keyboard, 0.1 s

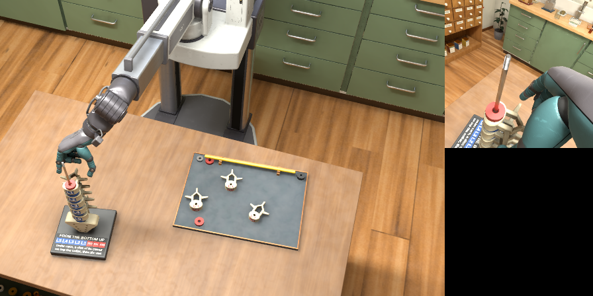R -376 1330 901, -1 93 -37, -99 3 10, 44, tips 15 6 122, 15 93 121, 7 36 87, -9 32 79, -18 32 71. Base. Camera 1615, 2 80 60, 100 -3 0

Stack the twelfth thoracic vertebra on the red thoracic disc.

> d23 f2 w3 x11
